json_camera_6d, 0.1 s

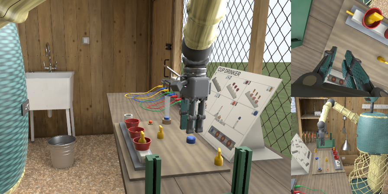R 137 83 769, -2 98 22, -35 -21 91, 26. Base. Camera 374, 1 -98 -21
{"arm": {"position": [0.137, 0.083, 0.769], "rotation": [-0.938, 0.052, -0.342, -0.345, -0.211, 0.915], "gripper": 0.026}, "base": [0.000, 0.000, 0.000]}

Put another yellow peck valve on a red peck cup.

{"arm": {"position": [0.165, 0.084, 0.767], "rotation": [-0.763, 0.124, -0.635, -0.647, -0.175, 0.742], "gripper": 0.026}, "base": [0.000, 0.000, 0.000]}
